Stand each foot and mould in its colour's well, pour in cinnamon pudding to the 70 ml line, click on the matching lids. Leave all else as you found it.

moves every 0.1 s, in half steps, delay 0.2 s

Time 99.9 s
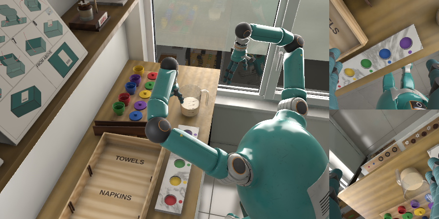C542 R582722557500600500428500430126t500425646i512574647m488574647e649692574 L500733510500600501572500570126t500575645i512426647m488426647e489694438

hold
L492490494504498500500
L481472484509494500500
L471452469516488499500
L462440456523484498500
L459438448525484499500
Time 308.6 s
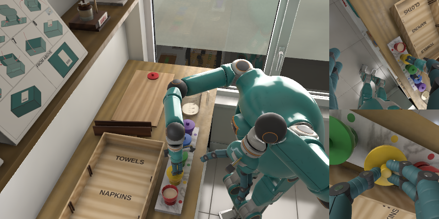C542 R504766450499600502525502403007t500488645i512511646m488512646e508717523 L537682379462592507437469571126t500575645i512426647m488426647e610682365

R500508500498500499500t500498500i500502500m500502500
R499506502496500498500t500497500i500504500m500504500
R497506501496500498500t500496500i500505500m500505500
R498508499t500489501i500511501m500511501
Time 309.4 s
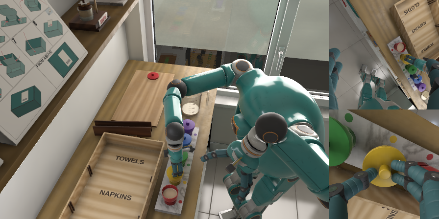C542 R504767450499600499525499403023t500480643i512520645m488520645e508718524 L537682379462592507437469571126t500575645i512426647m488426647e610681365

Rt500488503
Rt500495502i500503501m500503501
Rt500502501i500497501m500497501
Rt500508500i500493500m500493500
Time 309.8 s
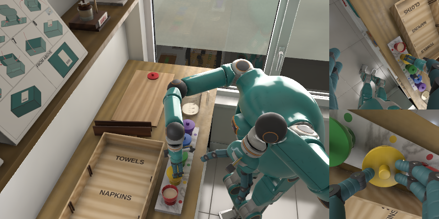C542 R505767449499600499525499403031t500476643i512524645m488524645e508719524 L537682379462592507437469571126t500575645i512426647m488426647e610682365

R498530504t500509498i500492499m500493499
Rt500508498m500494499
Rm500495499
Rt500505500
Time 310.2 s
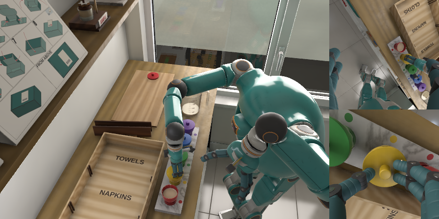C542 R504767450499600499525499403019t500482642i512518644m488518644e508719524 L537682379462592507437469571126t500575645i512426647m488426647e610682365

Rt500501501i500500501m500500501
Rt500498502i500502502m500502502
Rt500496503i500503503
Rt500495503i500504503m500504503
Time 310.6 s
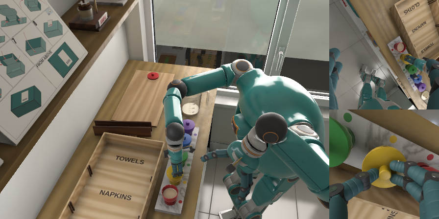C542 R504767450499600499525499403014t500485641i512516643m488516643e508719524 L537682379462592507437469571126t500575645i512426647m488426647e610682365

hold
R499504502t500494503i500505502m500505502
R499470502t500490504i500509503m500509503
R497448519499500502500t500488503i500511502m500511502
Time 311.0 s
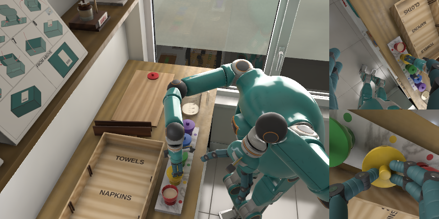C542 R504767450500600499525500403017t500483643i512517644m488517644e508719524 L537682379462592507437469571126t500575645i512426647m488426647e610682365

R491446552499498502500t500491501i500509501m500509501
R487472581
R484494597500498500500e482498596
R484506602500498500500i500501500
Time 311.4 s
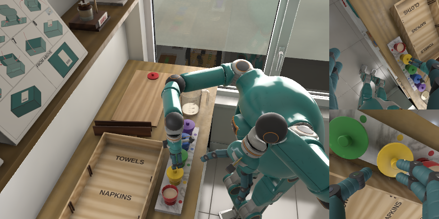C542 R502758463499600499526499403040t500471645i512528646m488528646e505715534 L537681379462592507437469571126t500575645i512426647m488426647e610682365

R483508604500496500500
R484510602
R484510602500498500500
R485510604502498501500
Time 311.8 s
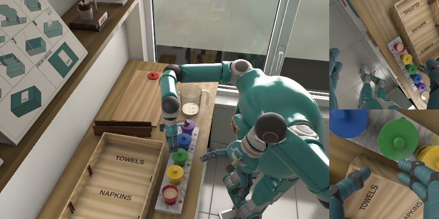C542 R499759483498600498528499404041t500470645i512529646m488528646e504716557 L537682379462592507437469571126t500575645i512426647m488426647e610681365

R485510604502498501500
R483510604
R483510604500496500500e536488595
R483510604
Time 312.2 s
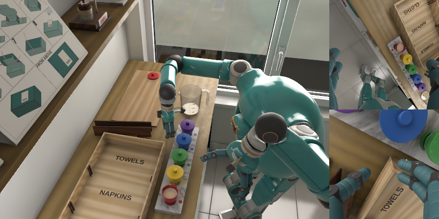C542 R495761509497600498529499404041t500470645i512529646m488528646e509717580 L537682379462592507437469571126t500575645i512426647m488426647e610681365

R483510604502498501500
R484508602502498501500
R484508602
R485510604502496501500
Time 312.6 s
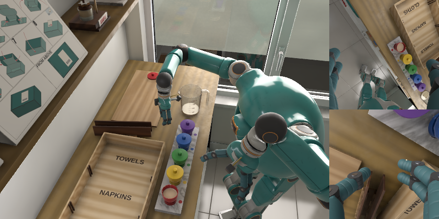C542 R491763532497600498531499405041t500470645i512529646m488528646e520713599 L537682379462592507437469571126t500575645i512426647m488426647e610682365

R483510604
R483508604500498500500
R483508604500498500500
R485508603502496501500
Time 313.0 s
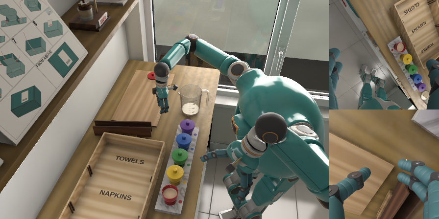C542 R487765555496600498533499406041t500470645i512529646m488528646e534707614 L537682379462592507437469571126t500575645i512426647m488426647e610682365

R485508603
R485508604502498501500
R485510604
R485510604500496500500
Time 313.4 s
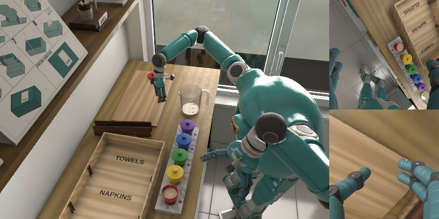C542 R484767577496600498535500406041t500470645i512529646m488528646e546699620 L537682379462592507437469571126t500575645i512426647m488426647e610682365

R483508604
R484508602501498503500
R485508603501498503500
R485508604502496501500
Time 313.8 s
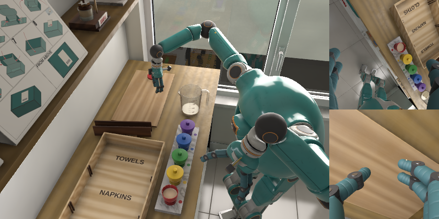C542 R481768597495600497537499407041t500470645i512529646m488528646e553694622 L537682379462592507437469571126t500575645i512426647m488426647e610682365

R484508602
R485510604500498500500
R485510603500498500500
R485508600502496501500
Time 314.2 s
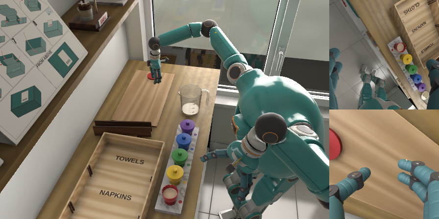C542 R477770621495600497539499408041t500470645i512529646m488528646e553695622 L537682379462592507437469571126t500575645i512426647m488426647e610682365

R485508600
R487508590502498501500
R490508571e473528491
R493504544
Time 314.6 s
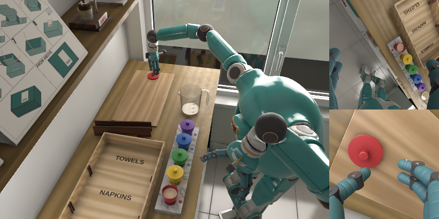C542 R473772644494600497541499409041t500470645i512529646m488528646e548703622 L537682379462592507437469571126t500575645i512426647m488426647e610682365

R496500516
hold
hold
R500502500t500501500m500499500
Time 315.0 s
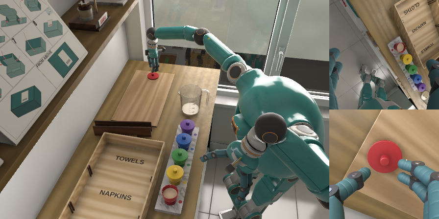C542 R473772648494600497541500409041t500470645i512529646m488528646e545705621 L537682379462592507437469571126t500575645i512426647m488426647e610682365

R500518500t500509500i500491500m500491500
R498534499t500512500i500489500m500488500
R498540499t500512500i500488500m500488500
R500534500t500511500i500488500m500489500
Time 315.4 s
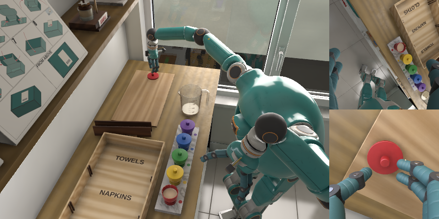C542 R473776648494600497541500409028t500477646i512523646m488522647e545706621 L537682379462592507437469571126t500575645i512426647m488426647e610682365

R502524501t500503499i500498499m500498499
R500514500t500502500i500498500m500497500
R500508500t500502500i500499500m500498500
Rt500506498i500495499m500495499
